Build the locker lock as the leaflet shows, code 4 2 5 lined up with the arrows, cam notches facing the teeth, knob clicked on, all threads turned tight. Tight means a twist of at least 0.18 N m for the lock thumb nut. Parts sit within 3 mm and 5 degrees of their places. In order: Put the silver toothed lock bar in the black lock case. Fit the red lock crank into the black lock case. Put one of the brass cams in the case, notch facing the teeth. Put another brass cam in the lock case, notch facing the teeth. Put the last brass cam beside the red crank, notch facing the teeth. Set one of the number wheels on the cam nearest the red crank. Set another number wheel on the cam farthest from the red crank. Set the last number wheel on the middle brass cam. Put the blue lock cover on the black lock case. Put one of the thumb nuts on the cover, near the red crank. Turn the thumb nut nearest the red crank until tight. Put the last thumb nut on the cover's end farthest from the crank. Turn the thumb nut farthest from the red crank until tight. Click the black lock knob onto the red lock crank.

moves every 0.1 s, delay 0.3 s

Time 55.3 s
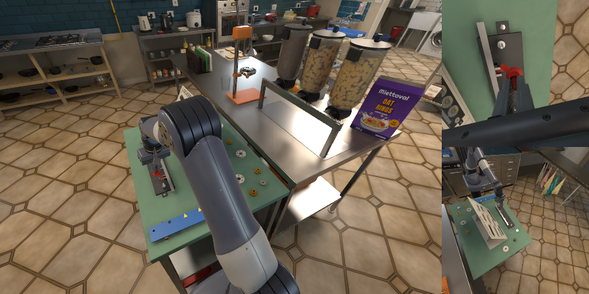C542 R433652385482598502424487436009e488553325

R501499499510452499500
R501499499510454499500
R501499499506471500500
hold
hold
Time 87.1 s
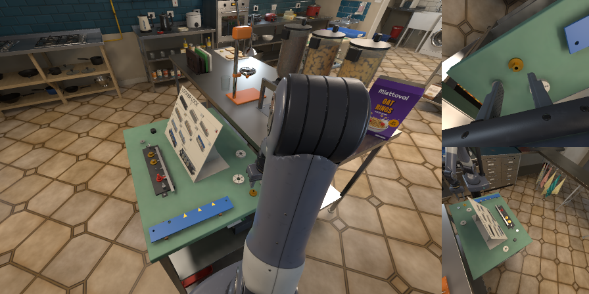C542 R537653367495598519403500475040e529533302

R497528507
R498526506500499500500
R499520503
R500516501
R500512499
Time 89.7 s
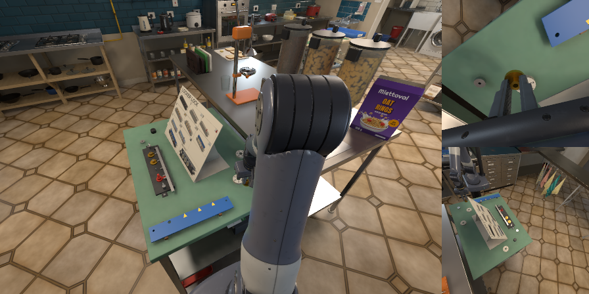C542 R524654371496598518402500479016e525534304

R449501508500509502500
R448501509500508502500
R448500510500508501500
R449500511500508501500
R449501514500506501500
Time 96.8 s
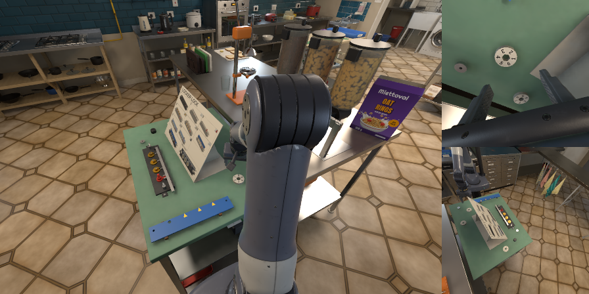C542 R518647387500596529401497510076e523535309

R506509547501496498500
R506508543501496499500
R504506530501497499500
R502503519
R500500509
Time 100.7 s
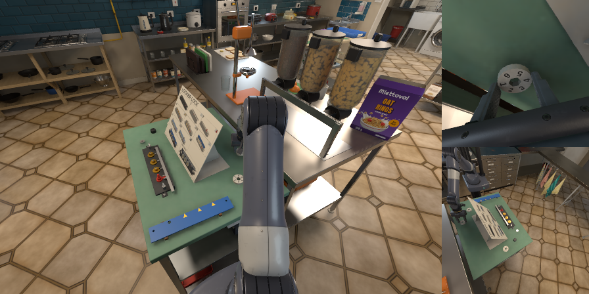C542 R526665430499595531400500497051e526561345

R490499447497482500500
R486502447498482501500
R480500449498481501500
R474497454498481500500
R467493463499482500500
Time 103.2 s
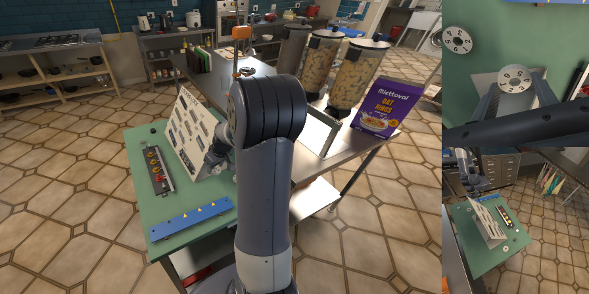C542 R494650385481596519428500431051e517537313

B489541469
B488548464
B487553460
B486559454
B485562452
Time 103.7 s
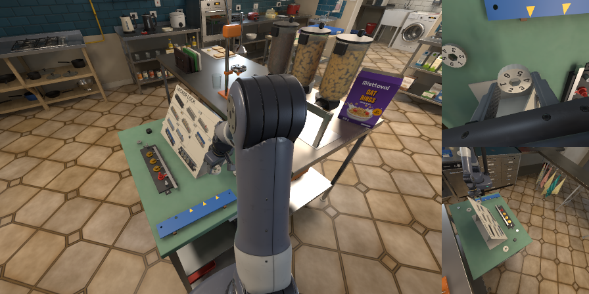C542 R494650385481596519428500431051e519537314

B484565450
B484565450
B484568448
B484566450
B484564451
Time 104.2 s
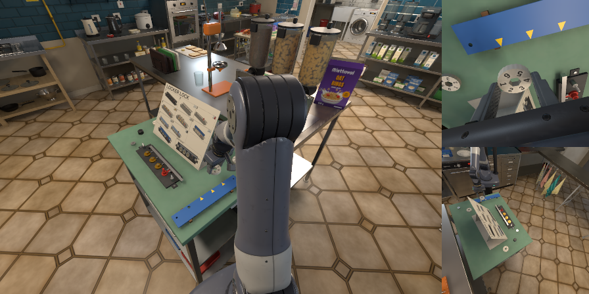C542 R494650385481596519428500431051e519537315

B485561453
B486556457
B488551461
B489545465
B490538470
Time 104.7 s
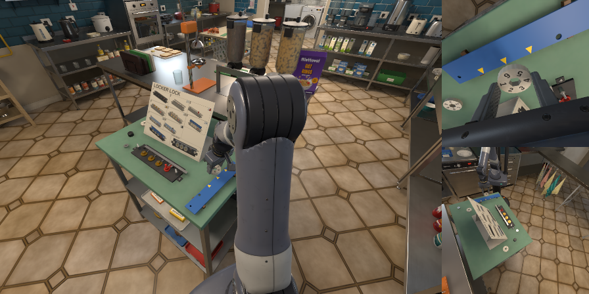C542 R495650385481596520428500431051e519537315

B491531476
B494523483
B496514489
hold
B501504497
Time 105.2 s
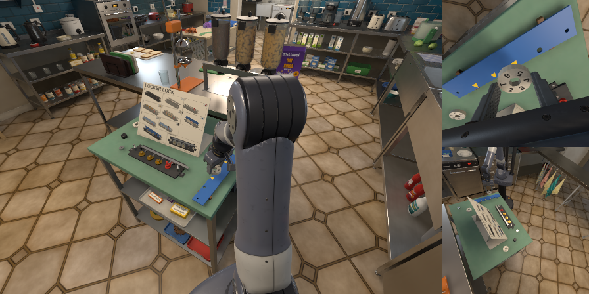C542 R495650385481596520428500431051e518537314

B503509493
B505516488
B506522483
B508528478
B510533473
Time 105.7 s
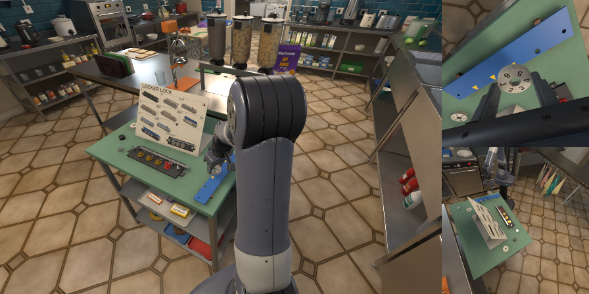C542 R494650385481596519428499431051e518537313

B513538469
B514543465
B516549460
B517553457
B519557455
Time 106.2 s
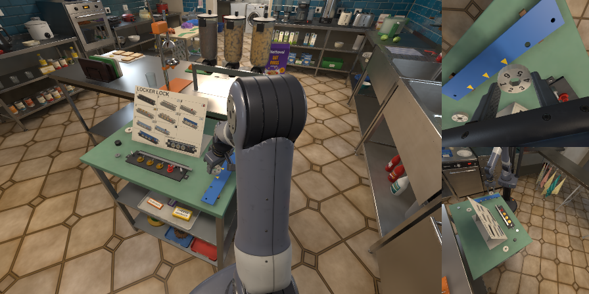C542 R494650385481596519428500431051e519537313

B520560452
B521563449
B521564448
B523567445
B523567445
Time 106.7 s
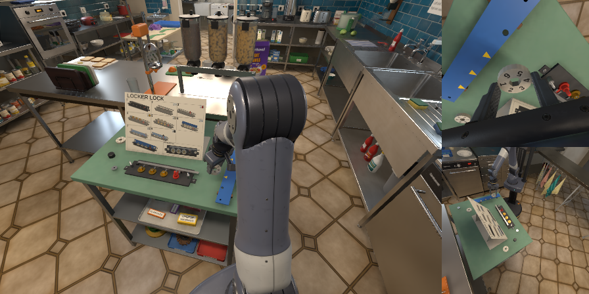C542 R495650385481596519428500431051e520537313

B523568445
B524569444
B523567446
B522566446
B522564448
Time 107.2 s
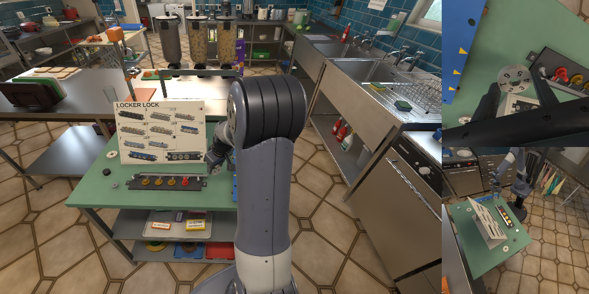C542 R494650385481596519428500431051e520537313

B521561451
B520560452
B518555455
B516550459
B515547462
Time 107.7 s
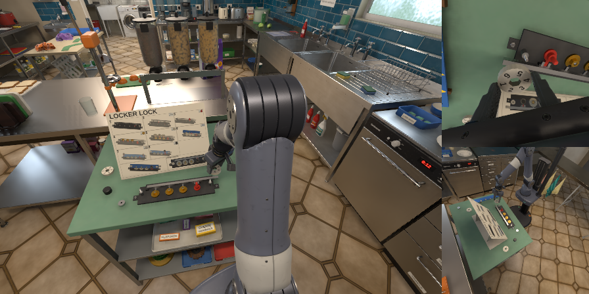C542 R494650385481596519428500431051e520537313

B514543465
B512538469
B510531475
B508525480
B506520484
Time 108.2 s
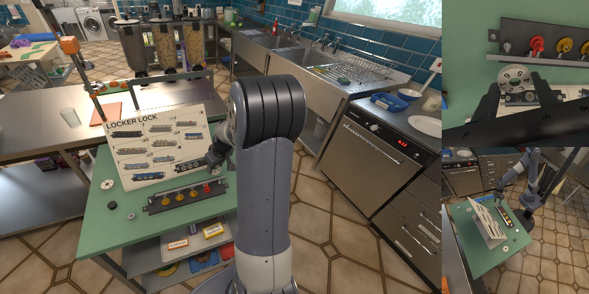C542 R495650385481596519428500431051e519537313

B504514489
B502507494
hold
hold
hold
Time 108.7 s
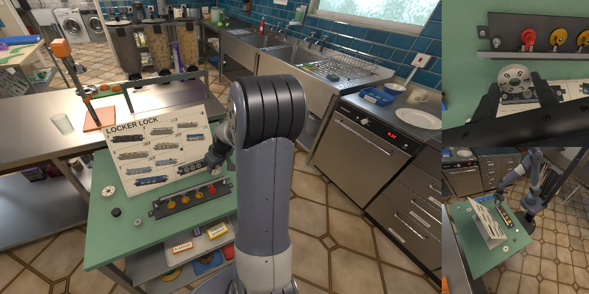C542 R495650385481596519428500431051e518537313

hold
R496501494500497500500
R490503487500494500500
R483505479501490501500
R478506472501486502500
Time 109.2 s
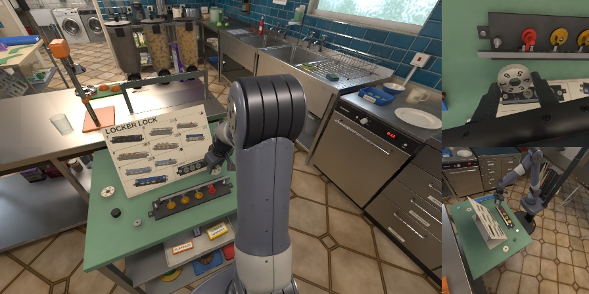C542 R494650385481596519428500431051e517537313

R475507469501485502500
R477507471501486501500
R483505478501489501500
R490503486501493501500
R495501493
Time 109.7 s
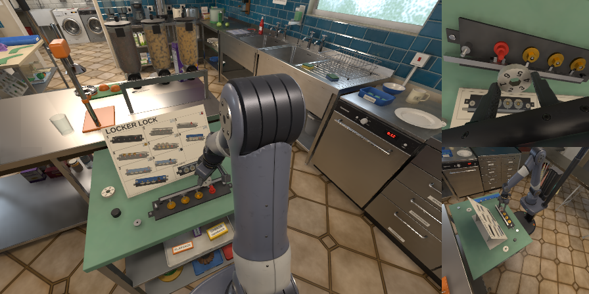C542 R483654371475596516445500416051e515536309

hold
hold
hold
R499507500
R498516500
R497521500499499500500
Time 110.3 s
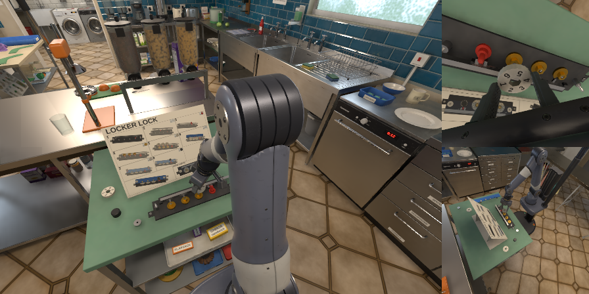C542 R479655366473595515453500412051e513535306

R498520500
R499515500
R500509500
R501505499
hold
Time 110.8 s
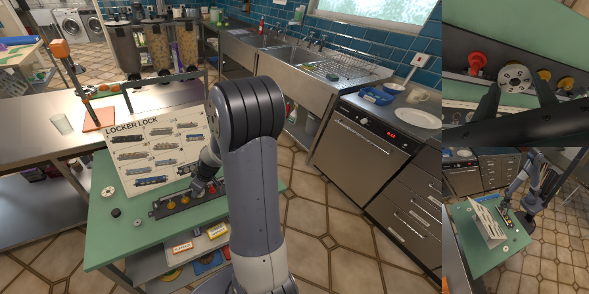C542 R478663366473595513454499411051e511538313

hold
hold
R501503500
R501506499
R500504499
hold
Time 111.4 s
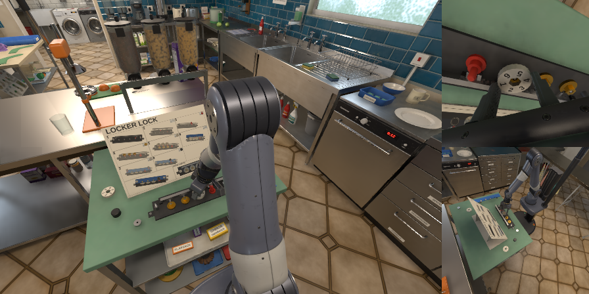C542 R478666366473595514454500411051e510539316

hold
hold
R501500500500500500510
R501500500500500500506
hold
hold
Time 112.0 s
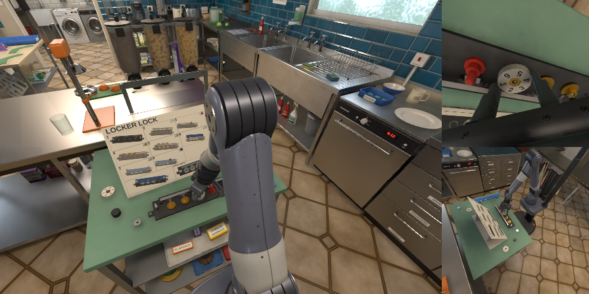C542 R478668366473595514454500411051e509540317

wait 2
R500491499
R499481499
R494471498
R485467497500498498519
R470475495499496496500
R456487492498494494500
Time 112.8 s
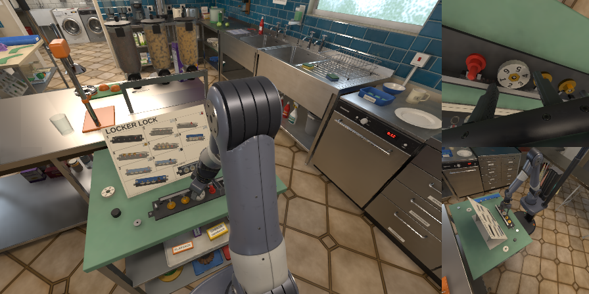C542 R478664366473595514454500411057e510538314

R451493491498493494500
R450493491498493494500
R450494491499492494500
R450496492499490495500
R449497493499488496500
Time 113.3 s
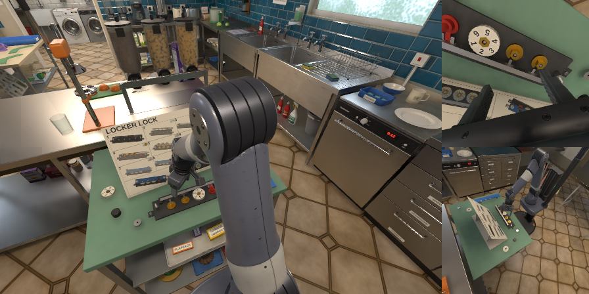C542 R462653363479597511460501408076e504537307

R449498493500488497500
R450499493500488497500
R449499493500487497500
R449499494499487497500
R450498494499487497500
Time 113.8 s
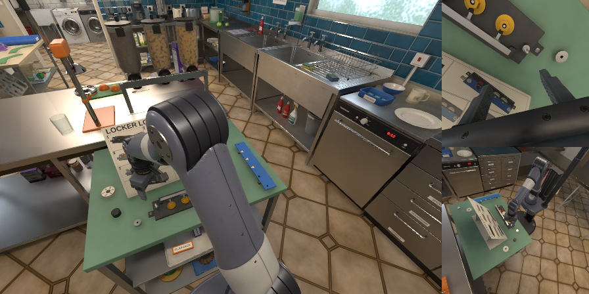C542 R435651359488599506478503403076e489543309

R450499494499487498500
R451499497499488498500
R453502507499491498500
R457506519499495498500
R470510530499500498500
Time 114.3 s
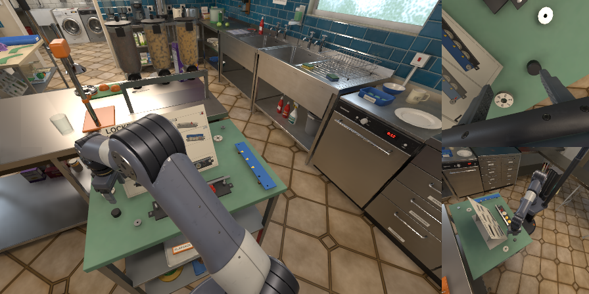C542 R406650355494600503502503400076e470556312

R481511535499504498500
R489508530500504499500
R494504518500503500500
R498500508
R500499503
